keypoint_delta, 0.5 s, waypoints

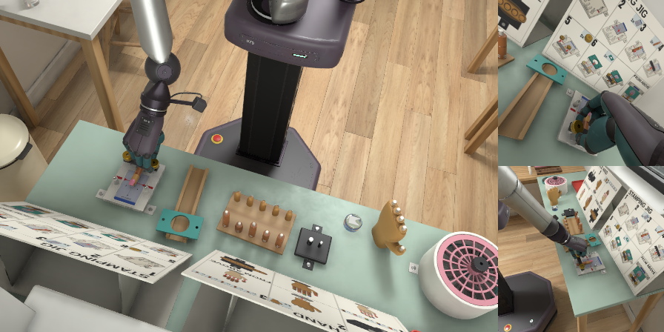R -166 890 563, 0 100 0, -39 0 -92, 7, tips 6 32 124, 18 63 125, 6 45 70, -10 42 62, -22 41 56. Base. Camera 942, 6 84 53, 100 -7 0

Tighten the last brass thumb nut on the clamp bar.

R501500500504499508497499493t508494501i497506500m500500500r500500500l500500500 B500500500
